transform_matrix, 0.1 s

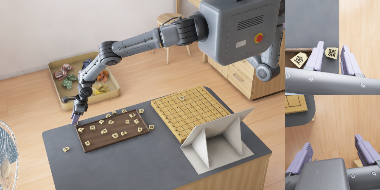R 376 -168 194, 25 21 -95, 97 -3 25, 94. L 427 709 34, 12 42 -90, 96 -27 0, 38. Base. Camera -1150 994 1305, 74 -33 -59, -45 -89 -7
right matrix: -0.022 0.968 0.251 0.376 0.978 -0.031 0.207 -0.168 0.208 0.250 -0.946 0.194; gripper: 0.094
left matrix: 0.243 0.963 0.116 0.427 0.868 -0.270 0.418 0.709 0.433 -0.001 -0.901 0.034; gripper: 0.038
base: 0.000 0.000 0.000

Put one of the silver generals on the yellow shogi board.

right matrix: -0.022 0.968 0.251 0.376 0.978 -0.031 0.206 -0.168 0.208 0.250 -0.946 0.194
left matrix: 0.248 0.961 0.120 0.427 0.866 -0.275 0.417 0.707 0.434 0.001 -0.901 0.023
